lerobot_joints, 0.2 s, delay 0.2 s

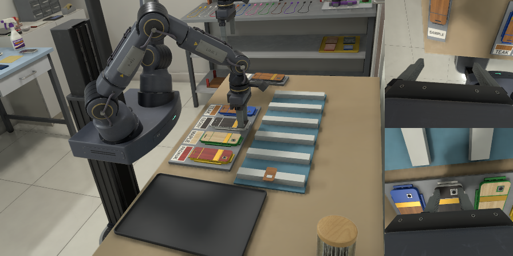R joints -32 52 -8 85 -15 53 36, 487 10 33, 0 0 -100, 1 -100 0, 39. L joints -6 -5 -21 101 -21 78 -11, 332 383 227, 0 0 -100, 1 -100 0, 110. Torso joints 483. Base. Camera 866 -1118 712, -40 77 -50, 91 38 -14
{"right_j1.pos": -32.1, "right_j2.pos": 51.6, "right_j3.pos": -7.8, "right_j4.pos": 85.5, "right_j5.pos": -14.7, "right_j6.pos": 53.1, "right_j7.pos": 36.3, "right_grip.pos": 36, "left_j1.pos": -5.7, "left_j2.pos": -5.2, "left_j3.pos": -21.0, "left_j4.pos": 101.4, "left_j5.pos": -21.4, "left_j6.pos": 78.4, "left_j7.pos": -11.2, "left_grip.pos": 100, "t1.pos": 482.6, "forward.pos": 0.0, "left.pos": 0.0, "turn_left.pos": 0.0}

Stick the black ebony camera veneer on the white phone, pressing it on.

{"right_j1.pos": -32.2, "right_j2.pos": 51.5, "right_j3.pos": -7.8, "right_j4.pos": 85.4, "right_j5.pos": -14.6, "right_j6.pos": 53.2, "right_j7.pos": 36.2, "right_grip.pos": 35, "left_j1.pos": -5.7, "left_j2.pos": -5.0, "left_j3.pos": -21.0, "left_j4.pos": 101.3, "left_j5.pos": -21.4, "left_j6.pos": 78.4, "left_j7.pos": -11.2, "left_grip.pos": 100, "t1.pos": 482.4, "forward.pos": -0.1, "left.pos": 0.0, "turn_left.pos": 0.0}
